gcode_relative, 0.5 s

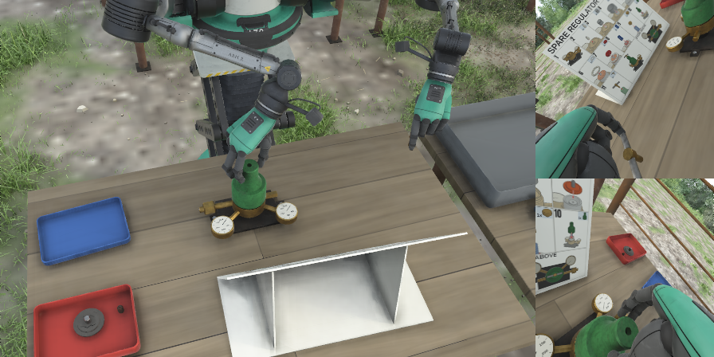R 528 -124 160, 0 0 -100, 38 -92 0, 44, tips 14 18 125, 24 76 126, 6 77 125, -10 43 56, -22 41 51. L 504 289 141, -1 0 -100, -82 58 1, 43, tips 15 -8 125, 15 -85 125, 6 -45 63, -10 -43 56, -22 -42 51. Base. Camera 1217 -322 982, -61 21 -76, 29 96 4

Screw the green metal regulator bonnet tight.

T1 G91 G1 X-0.5 Y0.2 Z0.3 A0.5 B0.0 C63.5 S46.2
T1 M100 (middle) 0.0 -1.0 -0.1
T1 M100 (ring) 0.1 -2.4 8.6
T1 M100 (little) 1.3 -2.0 5.9
T2 G91 G1 X0.0 Y0.0 Z0.0 A0.0 B0.0 C0.0 S27.5
